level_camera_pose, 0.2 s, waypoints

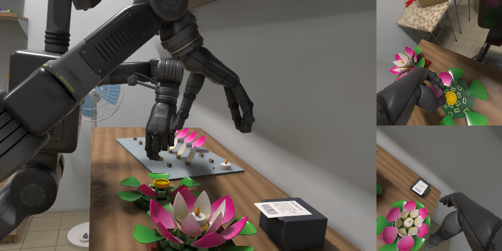R 48 123 610, 0 100 0, 97 0 25, 96, tips 15 -12 123, 21 106 124, 4 106 125, -13 107 122, -28 104 102. L -71 272 917, 3 95 30, 16 -30 94, 22, tips 15 -28 125, 24 -65 126, 6 -65 126, -10 -40 66, -21 -39 60. Base. Camera 425, 1 21 98, 100 -6 0
R512531403500600500597500525096t500500500i500500500m500500500r500500500l500500500 L482568479503595530516470594022t500500500i500500500m500500500r500500500l500500500 B500500500

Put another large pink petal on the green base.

L487568496495595530493469595022t500499500l500499500
